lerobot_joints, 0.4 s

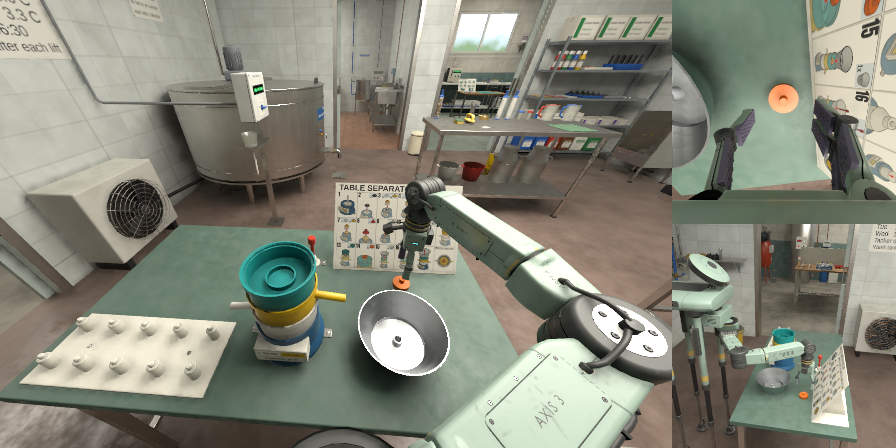R joints 66 97 -86 93 -83 94 -52, 738 -178 89, 0 0 -100, 98 -18 0, 73. Torso joints 608. Base. Camera 243 5 588, 81 5 -58, 6 -100 0
{"j1.pos": 66.1, "j2.pos": 96.7, "j3.pos": -85.5, "j4.pos": 93.0, "j5.pos": -83.0, "j6.pos": 94.0, "j7.pos": -52.4, "grip.pos": 61, "t1.pos": 607.8, "forward.pos": 0.0, "left.pos": 0.0, "turn_left.pos": 0.0}

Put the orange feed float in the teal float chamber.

{"j1.pos": 66.1, "j2.pos": 95.4, "j3.pos": -86.9, "j4.pos": 93.4, "j5.pos": -84.3, "j6.pos": 92.8, "j7.pos": -52.7, "grip.pos": 30, "t1.pos": 607.8, "forward.pos": 0.0, "left.pos": 0.0, "turn_left.pos": 0.0}
